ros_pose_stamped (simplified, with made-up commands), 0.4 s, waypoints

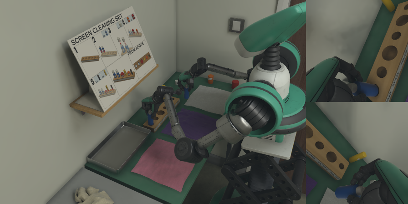R 488 -243 111, -1 -25 -97, 100 -1 -1, 21, tips 17 28 124, 24 62 125, 6 65 125, -10 43 56, -22 42 51. L 565 38 92, 12 19 -97, -86 50 -1, 22, tips 15 -27 124, 24 -64 125, 7 -65 125, -10 -43 56, -22 -42 51. Base. Camera -90 1070 1029, 43 -70 -57, -87 -49 -5
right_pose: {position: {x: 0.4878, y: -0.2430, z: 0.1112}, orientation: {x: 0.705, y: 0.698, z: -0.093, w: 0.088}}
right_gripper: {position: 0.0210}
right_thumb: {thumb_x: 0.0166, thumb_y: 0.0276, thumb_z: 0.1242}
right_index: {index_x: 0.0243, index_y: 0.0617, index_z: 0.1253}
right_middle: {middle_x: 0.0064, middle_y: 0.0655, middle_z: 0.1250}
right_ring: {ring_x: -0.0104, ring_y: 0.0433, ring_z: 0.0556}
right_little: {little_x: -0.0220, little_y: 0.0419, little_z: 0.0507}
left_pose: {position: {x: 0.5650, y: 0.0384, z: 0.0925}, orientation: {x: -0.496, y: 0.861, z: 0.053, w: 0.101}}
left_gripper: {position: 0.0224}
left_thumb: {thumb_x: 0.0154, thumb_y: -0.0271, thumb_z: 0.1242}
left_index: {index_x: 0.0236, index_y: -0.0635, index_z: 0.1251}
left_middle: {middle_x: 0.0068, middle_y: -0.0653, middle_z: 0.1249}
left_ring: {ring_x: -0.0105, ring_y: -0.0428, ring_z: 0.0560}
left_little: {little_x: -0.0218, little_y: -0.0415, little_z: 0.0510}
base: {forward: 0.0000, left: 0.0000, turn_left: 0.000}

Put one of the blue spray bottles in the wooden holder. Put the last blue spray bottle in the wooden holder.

right_pose: {position: {x: 0.4878, y: -0.2430, z: 0.1114}, orientation: {x: 0.705, y: 0.698, z: -0.093, w: 0.088}}
right_gripper: {position: 0.0061}
right_thumb: {thumb_x: 0.0186, thumb_y: 0.0477, thumb_z: 0.1181}
right_index: {index_x: 0.0224, index_y: 0.0514, index_z: 0.1214}
right_middle: {middle_x: 0.0060, middle_y: 0.0557, middle_z: 0.1214}
right_ring: {ring_x: -0.0102, ring_y: 0.0427, ring_z: 0.0557}
right_little: {little_x: -0.0215, little_y: 0.0419, little_z: 0.0506}
left_pose: {position: {x: 0.5645, y: 0.0380, z: 0.0838}, orientation: {x: -0.496, y: 0.861, z: 0.053, w: 0.101}}
left_gripper: {position: 0.0078}
left_thumb: {thumb_x: 0.0178, thumb_y: -0.0472, thumb_z: 0.1182}
left_index: {index_x: 0.0219, index_y: -0.0533, index_z: 0.1220}
left_middle: {middle_x: 0.0062, middle_y: -0.0560, middle_z: 0.1214}
left_ring: {ring_x: -0.0106, ring_y: -0.0424, ring_z: 0.0560}
left_little: {little_x: -0.0211, little_y: -0.0407, little_z: 0.0518}
base: {forward: 0.0001, left: 0.0000, turn_left: 0.000}
